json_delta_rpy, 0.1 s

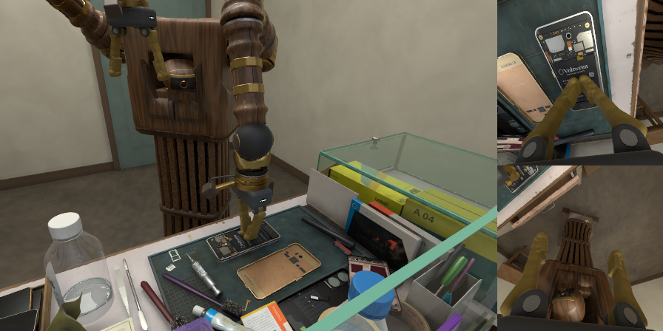R 362 45 324, 0 0 -100, 0 -100 0, 100. L 440 320 22, 0 0 -100, -72 -70 0, 0. Camera 896 417 397, -88 -20 -42, -24 97 4

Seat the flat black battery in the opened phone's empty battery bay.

{"left": {"position": {"x": -0.1, "y": 1.0, "z": -2.1}}}
